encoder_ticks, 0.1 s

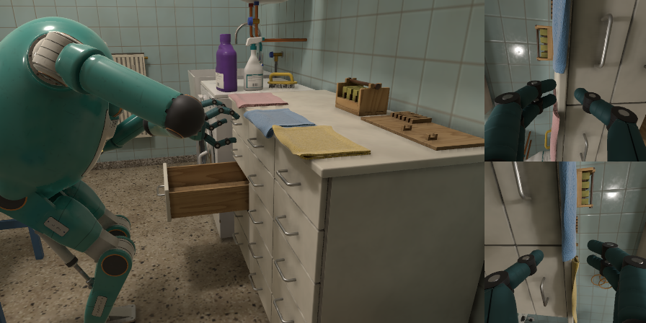R joints 83 49 -94 133 -28 -108 104, 505 -111 859, 99 -1 -11, 11 0 99, 59, tips 0 -39 146, 12 38 147, -12 38 147. L joints 17 -5 -25 129 -42 -45 26, 509 88 858, 99 -1 -13, -13 0 -99, 24, tips 0 21 145, 12 -20 146, -12 -20 146. Torso joints 388. Base. Camera 310 -1173 1133, 19 92 -34, 98 -21 -1
2998,2608,976,3564,1729,819,3232,59,0,-39,146,12,38,147,-12,38,147,2244,1996,1769,3518,1565,1536,2347,24,0,21,145,12,-20,146,-12,-20,146,388,0,0,2048

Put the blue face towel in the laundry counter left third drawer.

2998,2605,976,3563,1730,818,3231,60,0,-38,146,12,38,147,-12,37,147,2243,1998,1771,3520,1568,1537,2347,24,0,21,145,12,-20,147,-12,-20,146,388,0,-23,2048
